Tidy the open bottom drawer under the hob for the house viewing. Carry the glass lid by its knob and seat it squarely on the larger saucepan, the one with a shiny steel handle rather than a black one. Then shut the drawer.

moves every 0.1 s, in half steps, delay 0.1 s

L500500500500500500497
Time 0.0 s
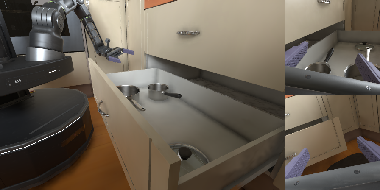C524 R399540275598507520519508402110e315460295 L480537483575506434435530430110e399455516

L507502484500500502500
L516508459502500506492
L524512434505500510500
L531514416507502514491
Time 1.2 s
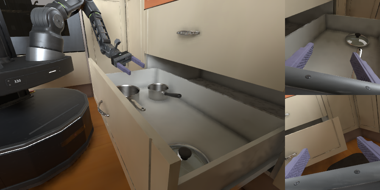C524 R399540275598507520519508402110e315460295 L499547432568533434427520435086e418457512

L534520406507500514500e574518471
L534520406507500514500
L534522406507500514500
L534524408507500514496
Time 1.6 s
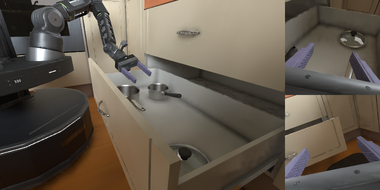C524 R399540275598507520519508402110e315460295 L507552410563543436425515436083e436460503

L534522408507500514500
L534522408507500514500
L534524408507500514500e566488398
L534524408507500514500e559480380
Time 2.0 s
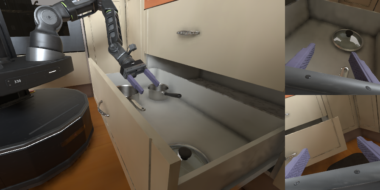C524 R399540275598507520519508402110e315460295 L515558389558552437423510437079e453459483

L535522410507498514500e546478373
L535522410507498512497e534484374
L532524408507500512500e524492372
L532526408507500512500e514498373
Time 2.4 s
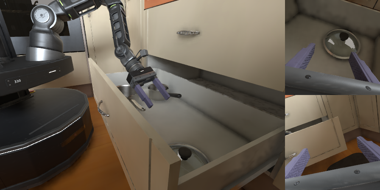C524 R400541275598507520519508402110e315460295 L522564368552560440422505438076e462457456

L533524410507500512500e507508381
L533524414505500512500e501520394
L528520428505500510500e499524414
L519516447504500506500e496522440
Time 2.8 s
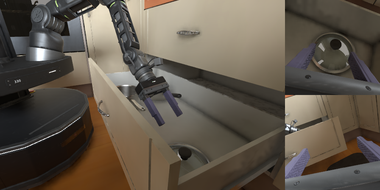C524 R400541275598507520519508402110e315460295 L529570349546567442421501439076e463461434

L510508469502498504500e498514464
Le499504484
L502498500
hold
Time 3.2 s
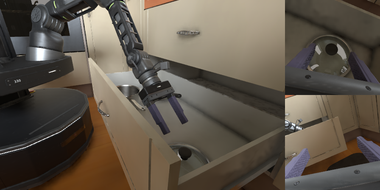C524 R399541275598507520519508402110e315460295 L530571344545568443421500438076e463463429

L500498502
hold
hold
L500496504
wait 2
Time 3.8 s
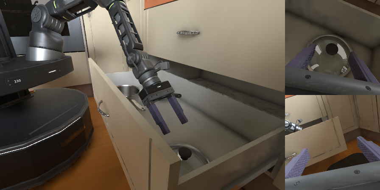C524 R400541275598507520519508402110e315460295 L530571345545568443422500438076e462463429

L502502498500500500493
L507520488
L515542477500502500484e506546472
L518556471
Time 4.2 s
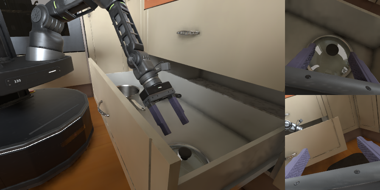C524 R399541275598507520519508402110e315460295 L532574343545568443421500438076e463468426

L520556469
L518546473
L517532479
L515524483
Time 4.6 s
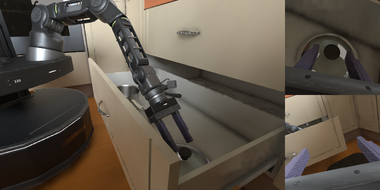C524 R400541275598507520519508402110e315460295 L536586336544569442421500439060e464482422

L511522485
L506512494
hold
hold
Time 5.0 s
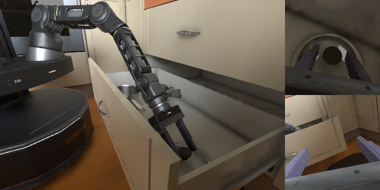C524 R399541275598507520519508402110e315460295 L538590334544569442421500439060e464488421

L500498500500498500460
L500498500500498500460
L500498500498500498460
L500498502500500500460
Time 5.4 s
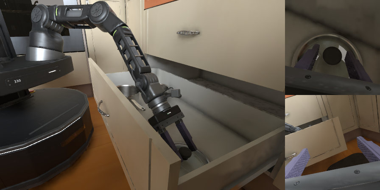C524 R399541275598507520519508402110e315460295 L538590334545568443421500438052e464487420

L500498500500500500460
L500496500500500500460
hold
hold
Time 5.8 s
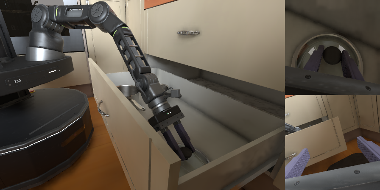C524 R400541275598507520519508402110e315460295 L538590334545569443421500438040e464487420

hold
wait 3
L500496498
hold
L500496498
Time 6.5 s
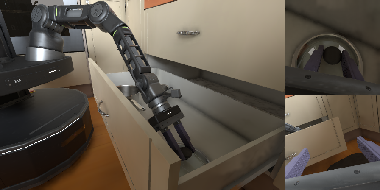C524 R400541275598507520519508402110e315460295 L538590334545569443421500438040e464487420

hold
hold
L498468504
L495440510
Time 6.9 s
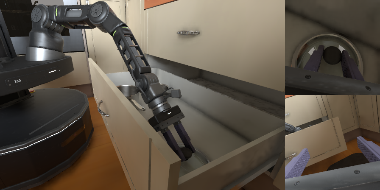C524 R400541275598507520519508402110e315460295 L538588334545569443421500438040e464485420

L486424527e493410512
L475420544e487398519
L469418556
L464424564500500500500
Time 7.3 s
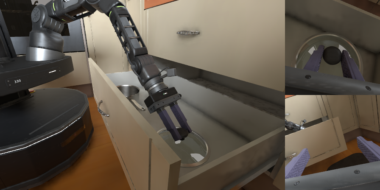C524 R399541275598507520519508402110e315460295 L533570342545568443422500438040e461463424

L460436573
L457448579
L453462585498498500500
L451472589
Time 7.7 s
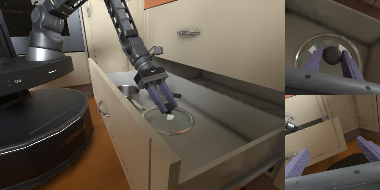C524 R400541275598507520519508402110e315460295 L524559360546568443422500437040e455446435

L449482591
L450488593
L450494593500500500500
L450500593e480476559
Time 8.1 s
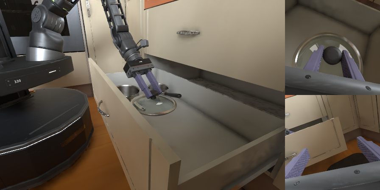C524 R400541275598507520519508402110e315460295 L513556380547568443423500437040e449437447

L448504593e480482559
L450504593e477484557
L450504593500498500500e477486553
L450504593e475488558
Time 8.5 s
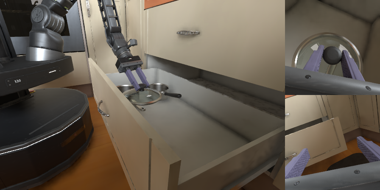C524 R399540275598507520519508402110e315460295 L502557400547568444423500436040e444433459

L450504593e471492558
L450504593
L450504593
L450504593
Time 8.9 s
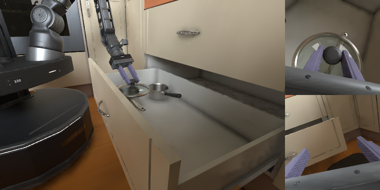C524 R399540275598507520519508402110e315460295 L491558421547568444423500436040e437431470

L451506589
L453506585
L462504568500498500500
L473502546
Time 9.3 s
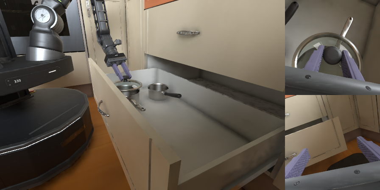C524 R399540275598507520519508402110e315460295 L481559439548568444424500436040e432430477

L487500525
hold
hold
hold
hold
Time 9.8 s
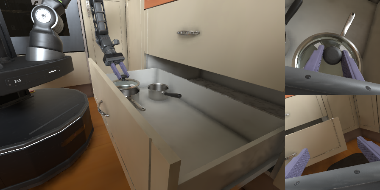C524 R399540275598507520519508402110e315460295 L479559442548568444424500435040e431430478

hold
L500502502
hold
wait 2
L500516494
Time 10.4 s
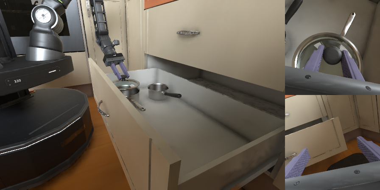C524 R399540275598507520519508402110e315460295 L479560442548568444424500435040e432430478

L501532488
L502532492
L500522500
L500516500
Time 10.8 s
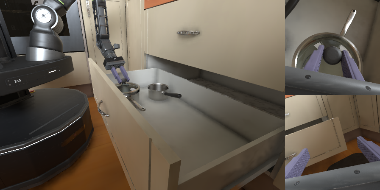C524 R399540275598507520519508402110e315460295 L480566440548568444424500435040e439436479

L500514500500500502524
L500508500
hold
hold
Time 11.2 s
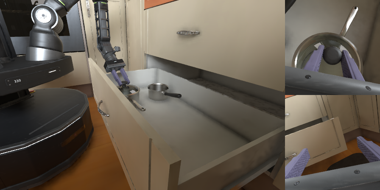C524 R399540275598507520519508402110e315460295 L480568440547568444424500435040e440438479

hold
hold
hold
hold
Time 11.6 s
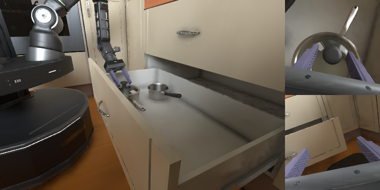C524 R399540275598507520519508402110e315460295 L480568440547568444424500435064e440438479

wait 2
L496472506
L492444506500500500496
L499438490
L512442467500498500490
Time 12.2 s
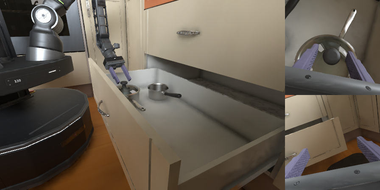C524 R399540275598507520519508402110e315460295 L479560441547568444424500435064e431429478

L527448442500496500500
L539454423500496500494
L543458415500496500500
L543458413500496500494
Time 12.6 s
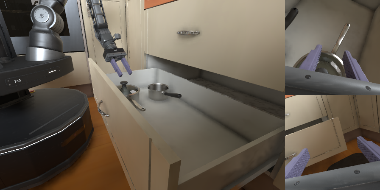C524 R399540275598507520519508402110e315460295 L486550426549568446425500433048e425423472

L545458413500496500500
L545458413500496500494
L543456413500496500500
L541458413500496500493
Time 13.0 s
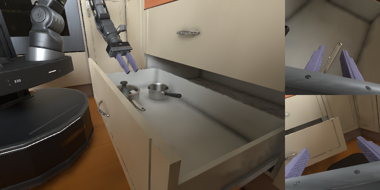C524 R399540275598507520519508402110e315460295 L495540407550569447428500431036e425421466

L531460410500494500500
L516462409500494500493
L499474426500494498500
L486486443500494500500
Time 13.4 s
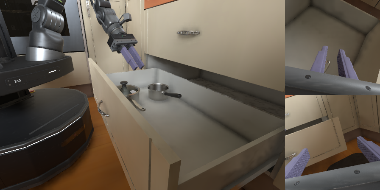C524 R399541275598507520519508402110e315460295 L501532387551569450430500428022e425419455

L481492451
L479492453500496500493
L469494452500494500500
L459496450500494500500
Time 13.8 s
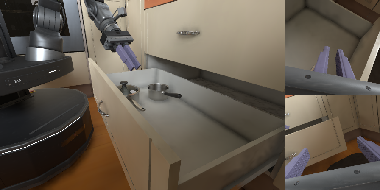C524 R399541275598507520519508402110e315460295 L496531376553570452433499426015e419416440

L453498447500494500495
L442500437502492500500
L431498428502490500497
L427496424500490498500
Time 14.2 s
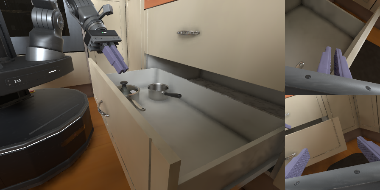C524 R399541275598507520519508402110e315460295 L485531363555571455437500422005e399417418

L429502426500490500495
L440518438502492500500
L455534453500494500500
L476556475
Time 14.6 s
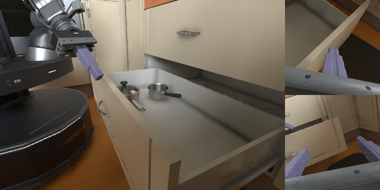C524 R399541275598507520519508402110e315460295 L471533348558570460443501418000e378426403

L494568492e476562433
L514554507e491552444
L529530516e510532465
L537512520500500500500e521516479
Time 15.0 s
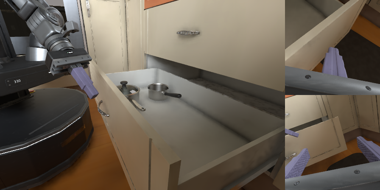C524 R399540275598507520519508402110e315460295 L471545347559570460443500418000e377436391

L539502520e521510485
L541498520500496500500e519512485
L550498525500490500500e515518481
L574498536498478498500e518532471
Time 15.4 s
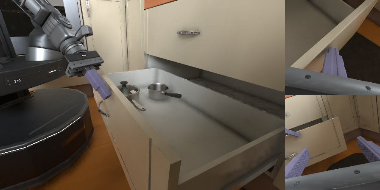C524 R399540275598507520519508402110e315460295 L479546350559571461445500417000e381439387

L595498546498470496500e530536468
R500498500 L603498552500466494500e547528475
L603498554500464494500e553526479
L601498554500464494500e555526483
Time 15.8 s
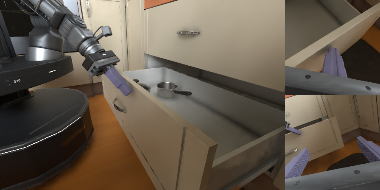C524 R399540275598507520519508402110e315460295 L499546359567569474463500407000e390445382

R500500502 L602496556500464494500e564520490
L600496556500464496500e570518496
L600496556500466496500e576516503
L600498556500466494500
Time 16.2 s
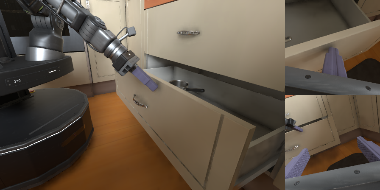C524 R399541275598507520519508402110e315460295 L520546369574567491488500401000e406448382

L600498558500466494500
L598496558500470496500
L596496556500476496500
L591496553500482496500e576526529
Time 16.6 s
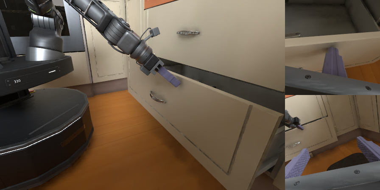C524 R399541275598507520519508402110e315460295 L542546379575565508510500401000e426451388

L583496549500488498500e568526530
L571498542500494498500e558520533
L558498536500496498500e548516531
L546498527e538514526
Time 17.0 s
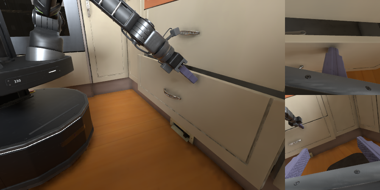C524 R399541275598507520519508402110e315460295 L559546388575564513518500402000e440456396

L535496522e529512522
R500498502 L531496518e523510519
L527496516
L517496511
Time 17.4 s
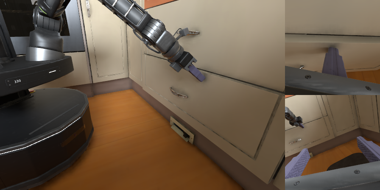C524 R399540275598507520519508402110e315460295 L566546392575564514518500402000e446458400

hold
L500498502
L500498502
L496498500500500500510
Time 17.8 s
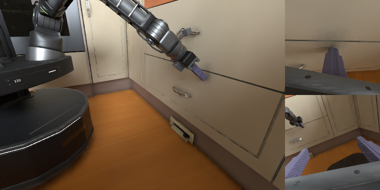C524 R399541275598507520519508402110e315460295 L568546393576564514518500402000e446458401

L481494491500500500508
L463486482500500500537
L446476473
L436470472500500500540
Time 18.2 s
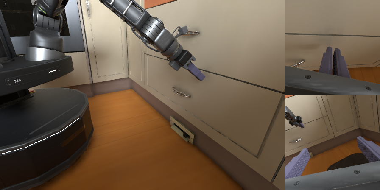C524 R399541275598507520519508402110e315460295 L560543389576564514518500402006e440454396

L434468470500500500540
L438470474500500500540
L451476481500498502540
L467484486500498502540
